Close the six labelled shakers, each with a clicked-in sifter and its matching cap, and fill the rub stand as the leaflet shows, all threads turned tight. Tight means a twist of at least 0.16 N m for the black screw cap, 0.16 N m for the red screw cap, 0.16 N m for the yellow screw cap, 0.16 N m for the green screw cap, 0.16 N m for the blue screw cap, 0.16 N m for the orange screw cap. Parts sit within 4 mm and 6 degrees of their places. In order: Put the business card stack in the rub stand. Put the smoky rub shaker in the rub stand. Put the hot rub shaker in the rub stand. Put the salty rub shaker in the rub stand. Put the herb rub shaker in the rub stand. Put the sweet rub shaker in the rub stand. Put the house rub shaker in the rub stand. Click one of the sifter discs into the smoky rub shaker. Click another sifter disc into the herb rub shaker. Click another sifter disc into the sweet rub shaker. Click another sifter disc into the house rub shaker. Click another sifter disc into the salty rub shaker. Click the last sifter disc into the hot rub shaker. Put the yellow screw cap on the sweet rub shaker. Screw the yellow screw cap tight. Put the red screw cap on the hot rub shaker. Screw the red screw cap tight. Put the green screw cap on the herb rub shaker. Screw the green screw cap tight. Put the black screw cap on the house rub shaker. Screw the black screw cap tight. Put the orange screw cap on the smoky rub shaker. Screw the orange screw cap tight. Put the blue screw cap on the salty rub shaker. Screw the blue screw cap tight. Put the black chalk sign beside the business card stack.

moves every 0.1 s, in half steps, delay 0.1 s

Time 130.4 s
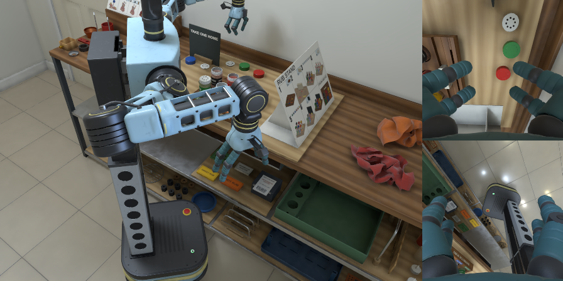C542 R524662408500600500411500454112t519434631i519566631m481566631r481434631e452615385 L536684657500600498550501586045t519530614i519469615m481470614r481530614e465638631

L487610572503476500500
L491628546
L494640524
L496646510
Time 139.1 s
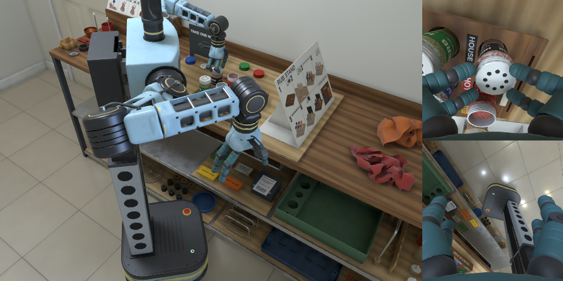C542 R524662408500600500411500454112t519434631i519566631m481566631r481434631e452615385 L514706600500600501539499592034t519526610i519475610m481475610r481526610e445637631

L499490501t500490499i500504499m500505499r500490499
Lt500494499i500505500m500505500r500494499
Lt500495499i500504499m500505500r500494499
Lt500498500i500503500m500505500r500497500
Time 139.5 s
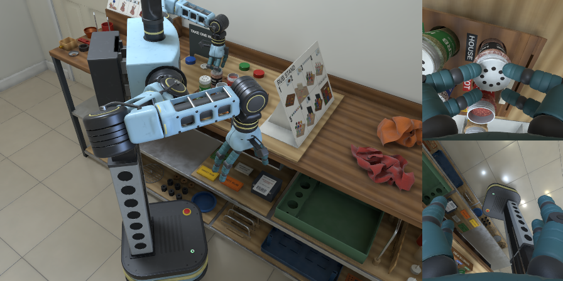C542 R524662408500600500411500454112t519434631i519566631m481566631r481434631e452615385 L514704600500600501539499592019t519517609i519482609m481481609r481518609e445637631

Lt500498499i500503498m500502498r500497498
Lt500500501i500501500m500501500r500499500
Lm500501500
L499506499m500501501
L499512499
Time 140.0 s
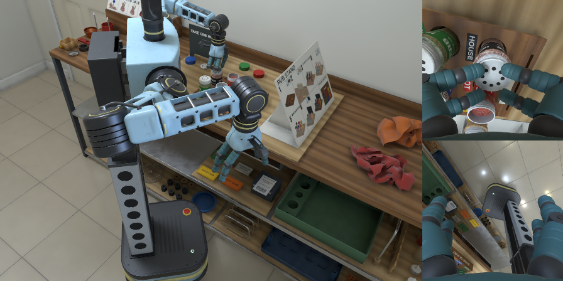C542 R524662408500600500411500454112t519434631i519566631m481566631r481434631e452615385 L514705600500600501539499592017t519517610i519484609m481484609r481516609e445637631

L499520499t500499499
L497522500
L497526500
L499528501t500500501
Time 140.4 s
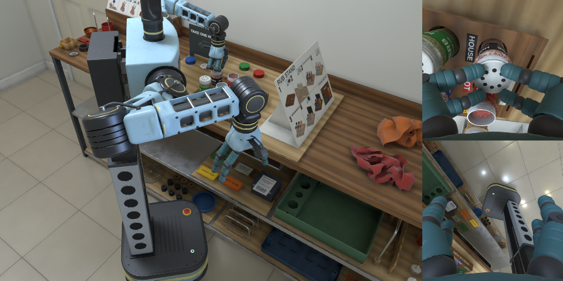C542 R524662407500600500411500454112t519434631i519566631m481566631r481434631e452615385 L513706600501600501539499592015t519516608i519485608m481485608r481516608e445637631

L499528501i500499502m500499502
L500524503r500501503
L500518503t500501503i500498504
L500514503m500498504
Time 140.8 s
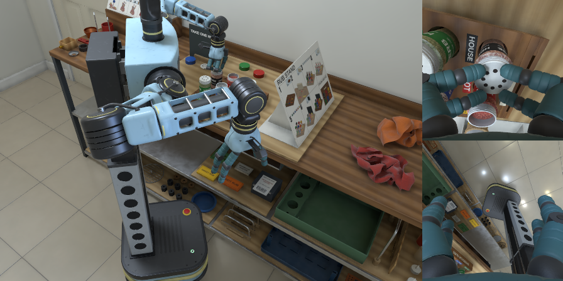C542 R524662407500600500411500454112t519434631i519566631m481566631r481434631e452615385 L513706599501600501539498592014t519515607i519485607m481485607r481515607e445637631

L500512503t500501504r500501504
Li500498505
Lt500502503i500497504m500497504
Lt500502503i500497504r500502503
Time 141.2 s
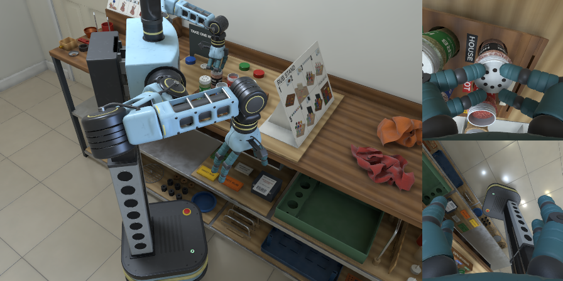C542 R524662407500600500411500454112t519434631i519566631m481566631r481434631e452615385 L513706600500600501539499592014t519515609i519485609m481485609r481515609e445637631

hold
Lt500503503m500497504
L500512503t500509503i500491504m500491504r500508503
L499494504t500520507i500478508m500478508r500521507
L498474509499498501500t500531511i500468511m500468511r500531511
L489466533499488501500t500531510i500466511m500466511r500533511
L481470561497474500500t500524506i500487505m500488505r500526507
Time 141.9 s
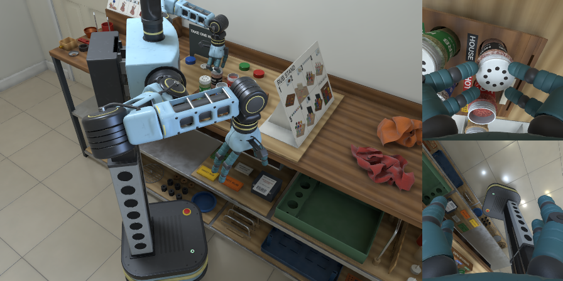C542 R524662408500600500411500454112t519434631i519566631m481566631r481434631e452615385 L513703601500600501537499593061t519539620i519462619m481462619r481538619e444637630

L471482592499458499500t500505500i500500499m500501500r500505501e437490487
L463496611500448500500t500495498i500505498r500495498e432492483
L458510626500442500500t500492497i500505498m500505498r500492497e437496481
L457520630500440500500t500495498r500494497
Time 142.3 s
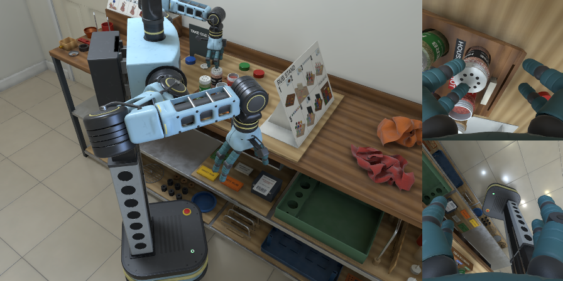C542 R524662408500600500411500454112t519434631i519566631m481566631r481434631e452615385 L509701614500600500517500598063t519540621i519462620m481461620r481541621e434635628

L458528631500438500500
L458532631501438501500
L458540629501438501500
L459550624503438500500
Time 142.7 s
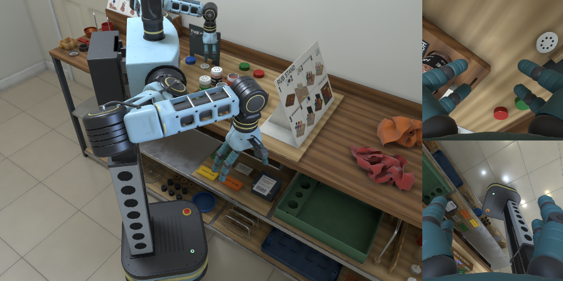C542 R524662408500600500411500454112t519434631i519566631m481566631r481434631e452614385 L503705635500600499484501599057t519537619i519463619m481463619r481537619e429634626

L461566613503438500500
L468580600503438500500
L473596578503438500500
L482604556503442500500
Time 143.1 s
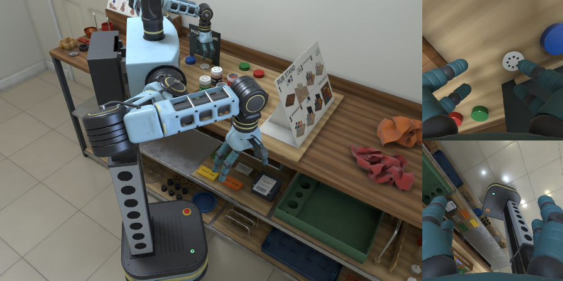C542 R524662408500600500411500454112t519434631i519566631m481566631r481434631e452614385 L497716652500600498452501588057t519537619i519463619m481463619r481536619e431635627

L489598533503454500500
L494582516503470500500
L496554504
hold
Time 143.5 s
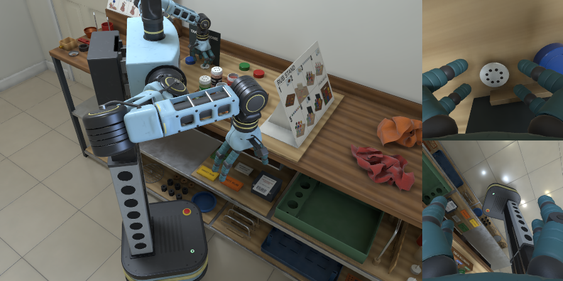C542 R524662408500600500411500454112t519434631i519566631m481566631r481434631e452614385 L495731658500600499432501574057t519537619i519463619m481463619r481536619e437636629

hold
hold
hold
hold
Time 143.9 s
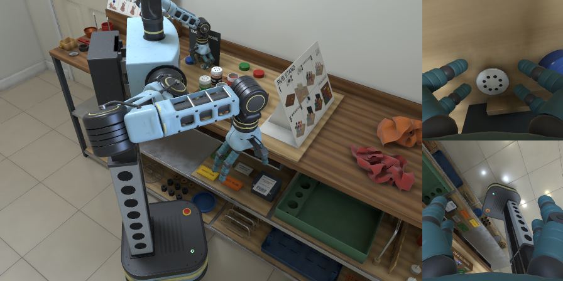C542 R524662408500600500411500454112t519434631i519566631m481566631r481434631e452614385 L495733658500600500432500573057t519537619i519463619m481463619r481536619e438637629

L500508500
L500516500
L500522500501500501500
L499524499
